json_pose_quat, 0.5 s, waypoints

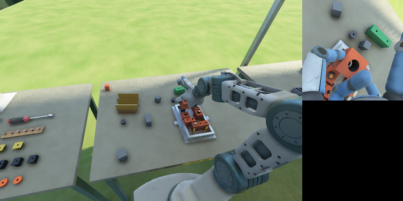R 502 -149 111, 53 -2 -85, -2 -100 1, 54, tips 0 -35 157, 129 0 134, 0 38 159, 24 0 99. Base. Camera 20 147 652, 69 -14 -71, -20 -98 0
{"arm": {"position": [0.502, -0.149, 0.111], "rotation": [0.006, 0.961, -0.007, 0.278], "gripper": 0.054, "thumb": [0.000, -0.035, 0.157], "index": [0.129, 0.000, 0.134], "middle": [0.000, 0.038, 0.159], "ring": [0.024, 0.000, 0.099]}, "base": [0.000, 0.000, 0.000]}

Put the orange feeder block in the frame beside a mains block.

{"arm": {"position": [0.500, -0.149, 0.099], "rotation": [0.011, 0.959, -0.009, 0.284], "gripper": 0.039, "thumb": [0.000, -0.026, 0.154], "index": [0.128, 0.000, 0.133], "middle": [0.000, 0.023, 0.155], "ring": [0.023, 0.000, 0.099]}}
